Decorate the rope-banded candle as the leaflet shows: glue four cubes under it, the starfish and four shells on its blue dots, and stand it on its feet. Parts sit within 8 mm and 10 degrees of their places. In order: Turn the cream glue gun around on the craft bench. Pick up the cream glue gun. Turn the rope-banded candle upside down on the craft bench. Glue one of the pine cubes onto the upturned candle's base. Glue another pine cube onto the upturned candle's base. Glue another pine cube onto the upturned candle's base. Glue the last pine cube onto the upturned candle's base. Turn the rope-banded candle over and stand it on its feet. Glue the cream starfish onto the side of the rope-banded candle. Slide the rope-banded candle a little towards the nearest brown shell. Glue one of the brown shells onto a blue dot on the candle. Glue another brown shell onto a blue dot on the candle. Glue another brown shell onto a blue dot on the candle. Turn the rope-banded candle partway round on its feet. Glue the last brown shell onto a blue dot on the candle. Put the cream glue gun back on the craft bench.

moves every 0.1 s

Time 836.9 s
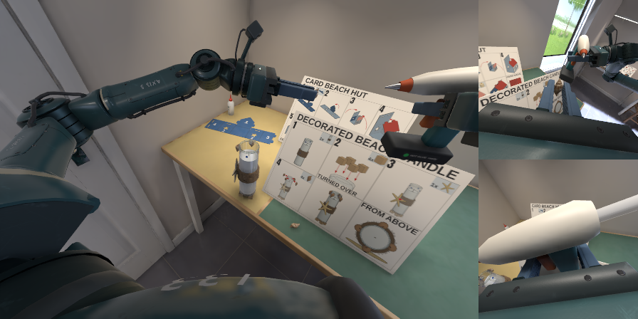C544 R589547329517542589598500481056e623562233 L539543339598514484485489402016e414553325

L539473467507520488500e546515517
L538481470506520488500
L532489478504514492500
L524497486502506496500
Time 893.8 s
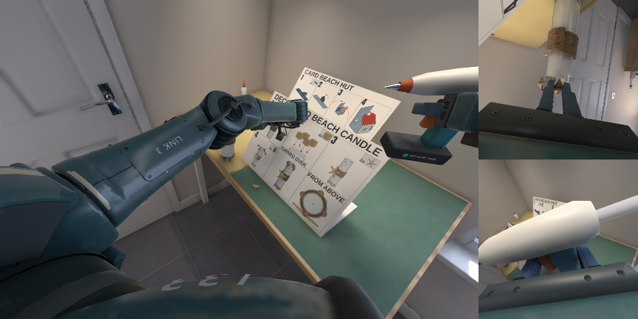C544 R589547329517542589598500481054e623562232 L497595397419539544449491415016e489550324

L507492496500501500500
L514484493499503501500
L519476493497510502500
L521472494496518504500
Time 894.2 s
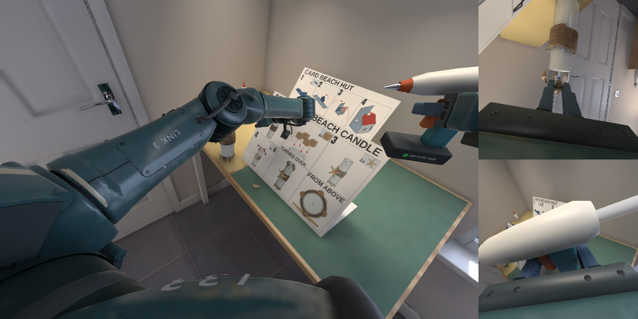C544 R589547329517542589598500481054e623562232 L502589395422539549443489418016e488544325

L523464495496524504500e475455510
L527458496495527503500
L530454496494527502500
L532454495494527501500
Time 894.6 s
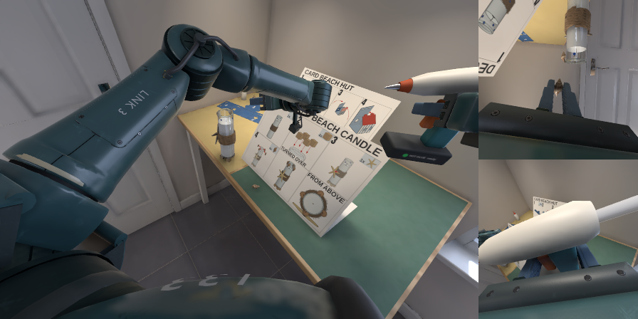C544 R589547329517542589598500481054e624562232 L513573393443540572418481446016e479525327

L533455495495527500500
L533457495496528499500
L535460493496528498500
L536464492496529498500
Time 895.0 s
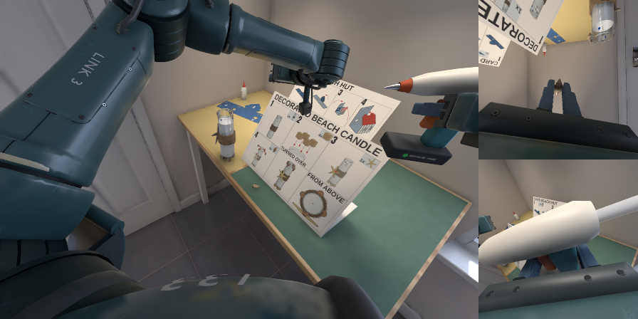C544 R589547329517542589598500481054e623562232 L527554391476545586403479484016e470510325

L535471491496529497500
L535477491497529496500
L535485490497528496500
L535491489498529496500
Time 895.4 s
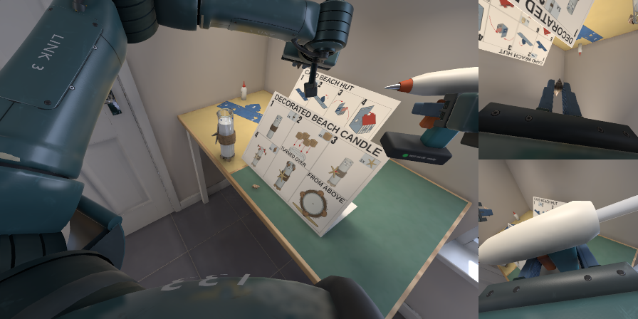C544 R589547329517542589598500481054e624562232 L543544386515550585405484526016e461506325

L533500488499529495500
L532507488499529495500
L533514489500529496500
L533520489501529496500
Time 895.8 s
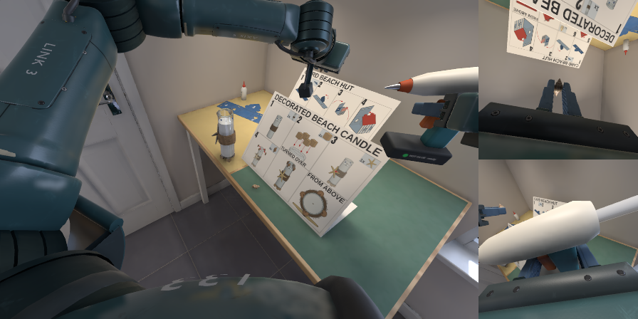C544 R589547329517542589598500481054e624562232 L557546381552549570423490563016e455510328

L531525488501528496500
L529528488501528496500
L524526491501523497500
L518519494502517498500
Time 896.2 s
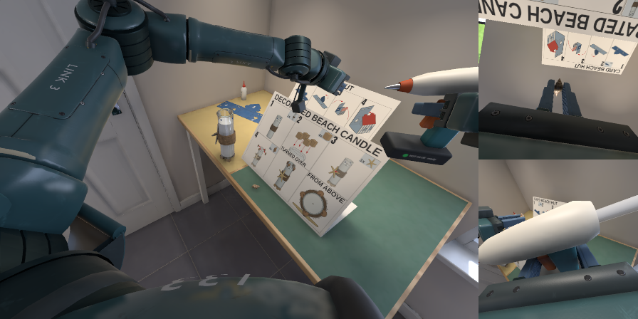C544 R589547329517542589598500481054e624562232 L569557377577545546452492587016e455519331

L510511496501509499500
hold
L500500499500501500500
hold
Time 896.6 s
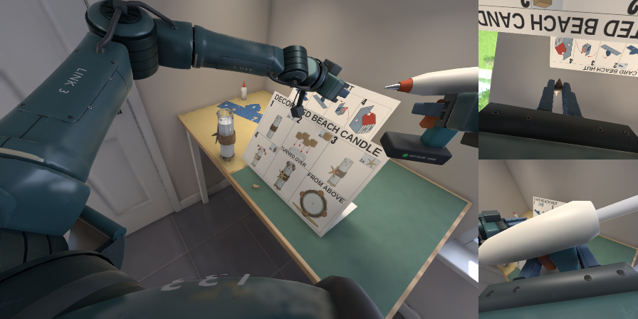C544 R589547329517542589598500481054e623562232 L571560376581543540460491591016e456520332

hold
hold
B500500506
B500500517
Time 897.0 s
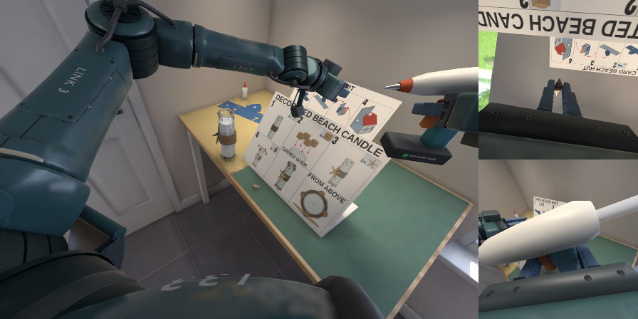C544 R589547329517542589598500481054e623562232 L571559376581543540460491591016e457520332

L499500500 B500500531
B500500544
B500500555
B500500565
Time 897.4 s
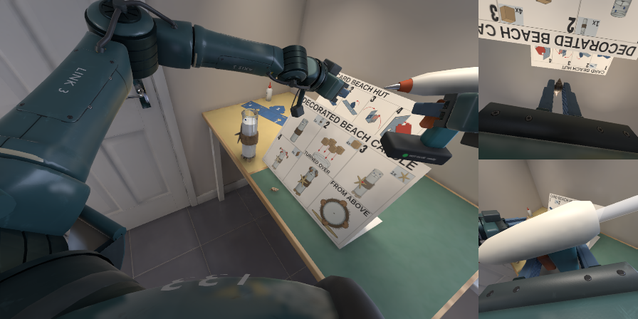C544 R589547329517542589598500481054e624562229 L571560376581543540460491591016e459520332

B500500571
B500500576
B500500577
B500500577
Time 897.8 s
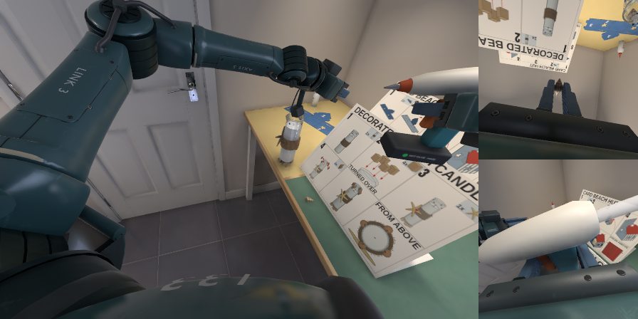C544 R589547329517542589598500481054e624562229 L571560376581543540460491591016e459520333

B500500573
B500500567
B500500558
B500500548
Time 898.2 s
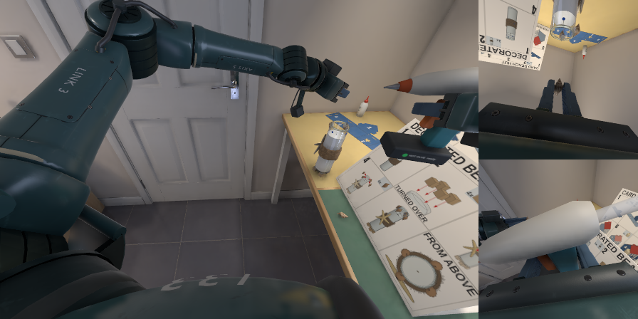C544 R589547329517542589598500481054e624562230 L571560376581543540460491591016e458520332

B500500537
B500500523
B500500510
hold
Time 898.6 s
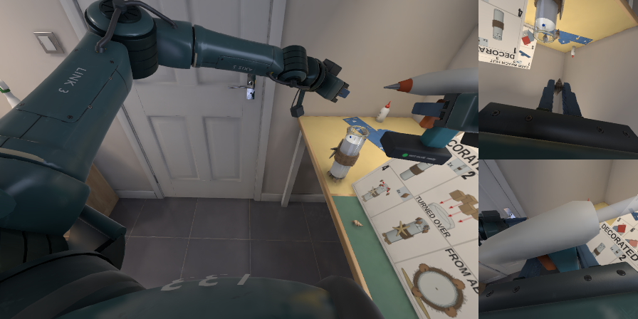C544 R589547329517542589598500481054e624562232 L571560376581543540460491591016e456520332

hold
hold
hold
L500511499
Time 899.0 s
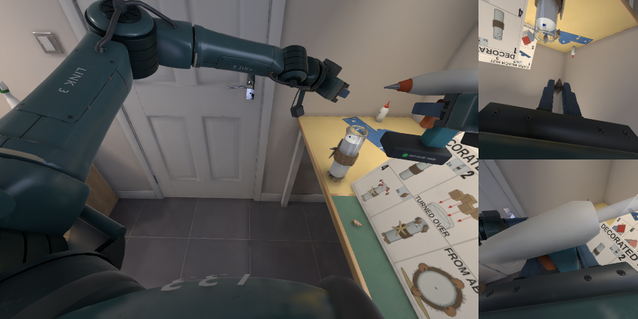C544 R589547329517542589598500481054e624562232 L571560376581543540460491591016e456520332

L500524499
L500537499
L500542499
L500543498
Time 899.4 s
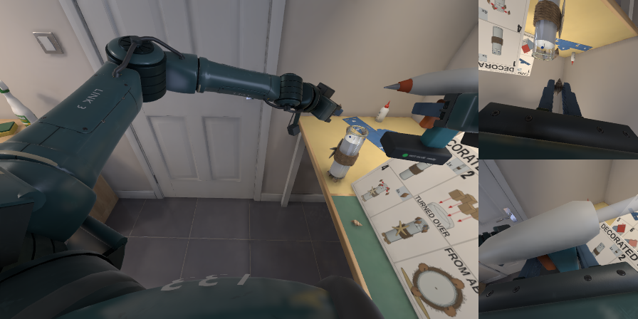C544 R589547329517542589598500481054e623562232 L571575375581543539460491591016e456531334

L499540498
L499532498
L500523499
L500512499
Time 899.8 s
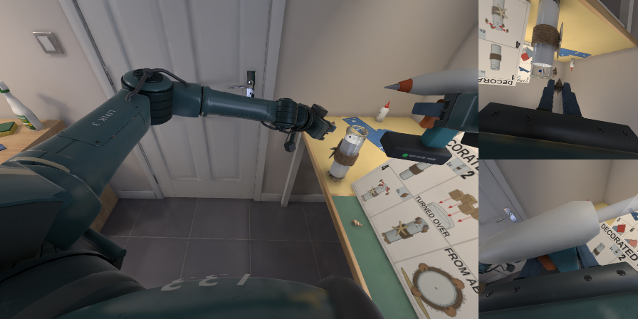C544 R589547329517542589598500481054e624562232 L571587374581543540460491591016e456544335

L500504499
hold
hold
L510500491501500501500
L519500483501499501500
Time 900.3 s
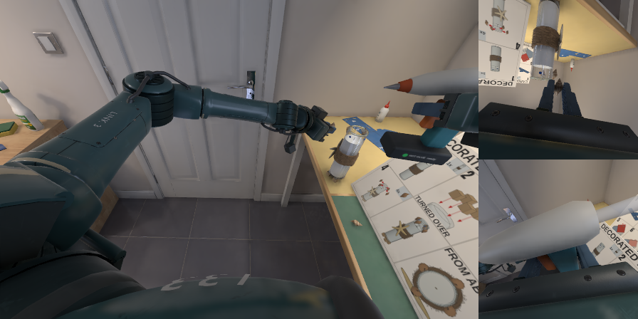C544 R589547329517542589598500481054e624562232 L573588373581543540460491591016e457545335

L524500481
L522500486
L513500492
hold
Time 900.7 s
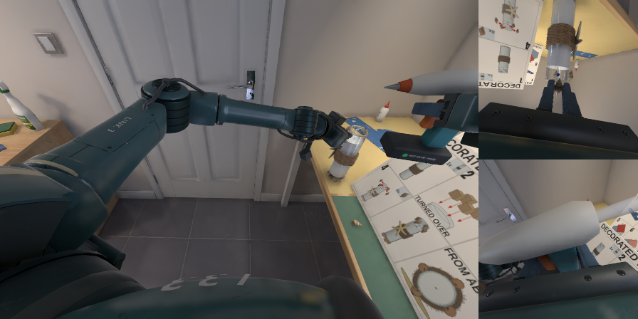C544 R589547329517542589598500481054e623562232 L581588367580543541459490591016e464548334

hold
hold
R505497498505499504500 L490495496
R510495496511498508500 L481488491500499500500
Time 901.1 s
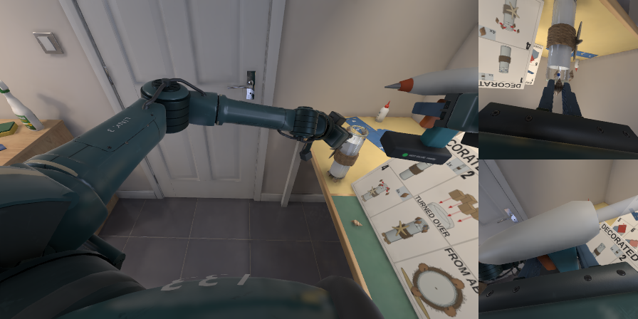C544 R589546329516541590598502482054e624563231 L580587366580543541459490591016e462548334

R515493493515498512500 L481471492
R517491492518497513500 L488455495
R521490491519497513500 L492447497499499500500
R523490490520496512500 L492449496
